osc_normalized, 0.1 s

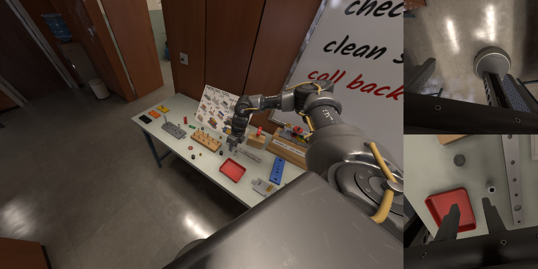R 479 -436 121, 0 0 -100, 32 -95 0, 37. L 468 431 469, 0 0 -100, 0 -100 0, 110. Base. Head -28 46. Camera 126 -37 749, 61 -33 -72, -47 -88 0

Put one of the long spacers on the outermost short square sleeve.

[0.000, 0.000, 0.000, 0.000, 0.000, 0.000, 0.32, 0.000, 0.000, 0.000, 0.000, 0.000, 0.000, -1.00, 0.077, 0.001, 0.035, 0.000, 0.000]
